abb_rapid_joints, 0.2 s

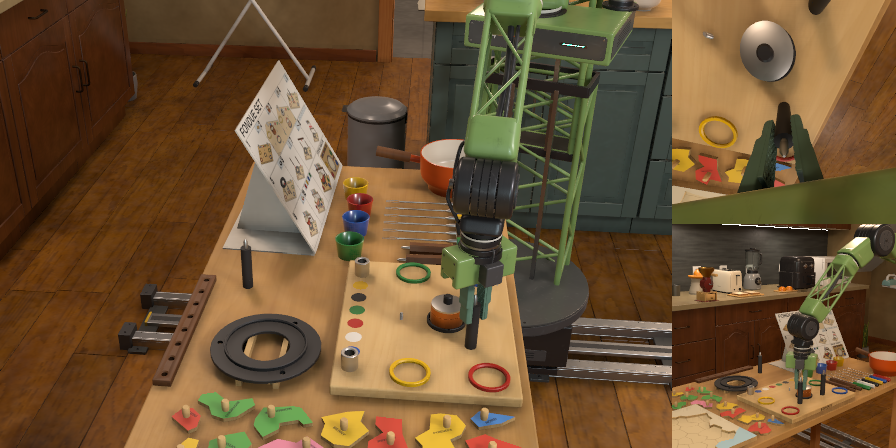R joints -11 70 68 0 42 139, 1046 200 77, 0 0 -100, -79 62 0, 19. Torso joints 816. Base. Camera 2158 504 885, -78 -39 -49, -45 89 0
MoveAbsJ [-11.5,69.9,68.0,0.1,42.1,139.4], vmax, fine, tool0;
g_MoveTo 18.6;
Set_torso [815.6];
Set_base [0.0,0.0,0.0];

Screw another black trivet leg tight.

MoveAbsJ [-11.5,69.9,68.0,0.1,42.1,157.2], vmax, fine, tool0;
g_MoveTo 9.9;
Set_base [0.0,-0.1,0.0];
